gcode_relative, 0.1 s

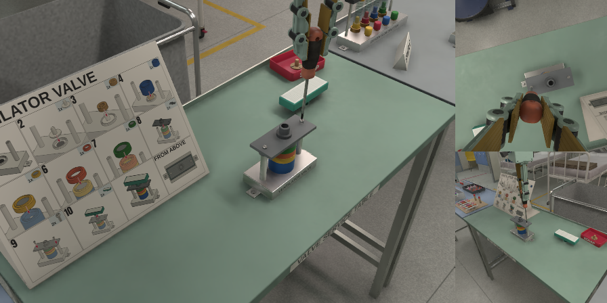R 838 376 294, 0 0 -100, 40 92 0, 31. Camera 379 1066 736, 53 -54 -66, -71 -70 0

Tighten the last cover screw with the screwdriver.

G91 G1 X0.1 Y0.1 Z-4.2 A0.0 B0.0 C0.0 S0.0
